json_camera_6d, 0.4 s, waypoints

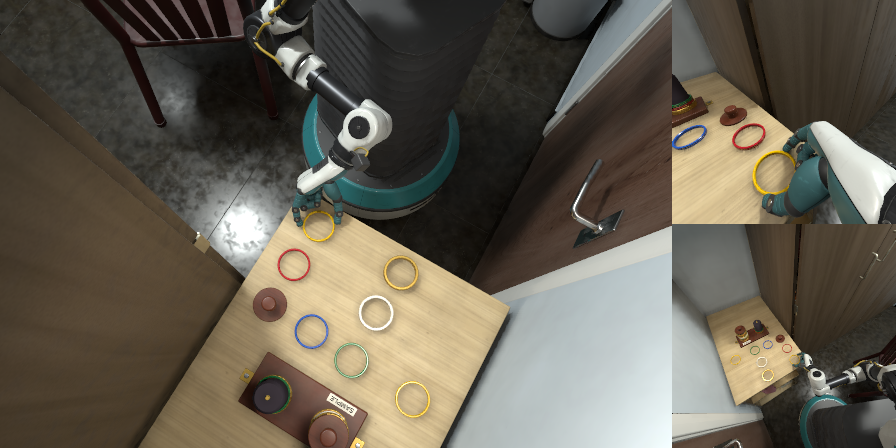R -39 -9 1104, 4 84 54, -100 6 -2, 43, tips 16 6 125, 16 85 126, 6 44 67, -10 41 60, -22 40 54. Base. Camera 1080, 1 -25 -97
{"arm": {"position": [-0.039, -0.009, 1.104], "rotation": [0.054, 0.534, -0.844, -0.998, 0.062, -0.024], "gripper": 0.043, "thumb": [0.016, 0.006, 0.125], "index": [0.016, 0.085, 0.126], "middle": [0.006, 0.044, 0.067], "ring": [-0.010, 0.041, 0.060], "little": [-0.022, 0.040, 0.054]}, "base": [0.000, 0.000, 0.000]}

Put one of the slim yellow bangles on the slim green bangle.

{"arm": {"position": [-0.043, 0.000, 1.071], "rotation": [0.055, 0.542, -0.838, -0.998, 0.062, -0.025], "gripper": 0.028, "thumb": [0.015, 0.011, 0.125], "index": [0.016, 0.080, 0.126], "middle": [0.006, 0.044, 0.066], "ring": [-0.010, 0.041, 0.060], "little": [-0.021, 0.040, 0.054]}, "base": [0.000, 0.000, 0.001]}
